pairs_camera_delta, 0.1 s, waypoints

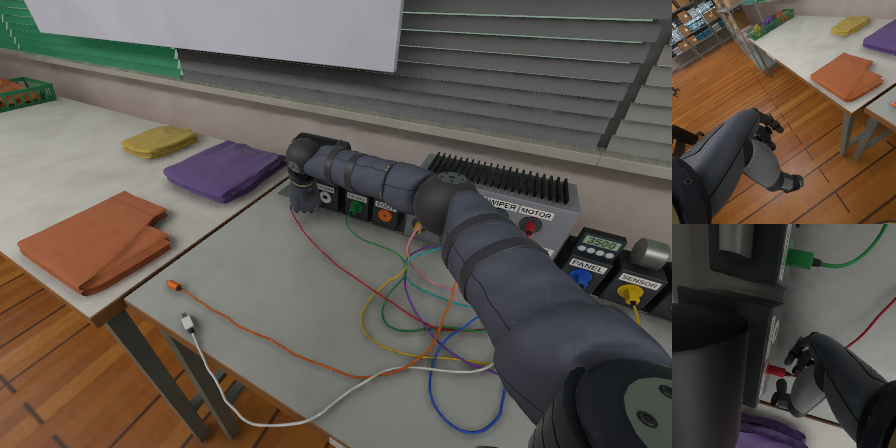R -99 -86 839, -42 -15 89, 37 87 32, 13, tips 17 28 106, 17 66 108, 6 44 75, -10 40 66, -21 39 60. L -522 140 162, 16 64 75, 78 39 -49, 51, tips 15 -2 124, 15 -92 125, 6 -43 74, -10 -40 66, -21 -39 59. Base. Head -31 38. Camera 1302, 0 -79 -62

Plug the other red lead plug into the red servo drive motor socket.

R: position x=-6 y=+2 z=-23 rotation rx=+1.3 ry=-1.3 rz=-6.0 grip=+1 thumb thumb_x=-1 thumb_y=-1 thumb_z=+0 index index_x=-1 index_y=+0 index_z=+0 middle middle_x=+0 middle_y=+0 middle_z=+0 ring ring_x=+0 ring_y=+0 ring_z=+0 little little_x=+0 little_y=+0 little_z=+0 | L: position x=+0 y=+0 z=+0 grip=-1 thumb thumb_x=+1 thumb_y=+0 thumb_z=+0 index index_x=+0 index_y=+0 index_z=+0 middle middle_x=+0 middle_y=+0 middle_z=+0 ring ring_x=+0 ring_y=+0 ring_z=-1 little little_x=+0 little_y=+0 little_z=+0 | base forward=+0 left=+0 turn_left=+0.0 | head pan=+0.3 tilt=+0.0
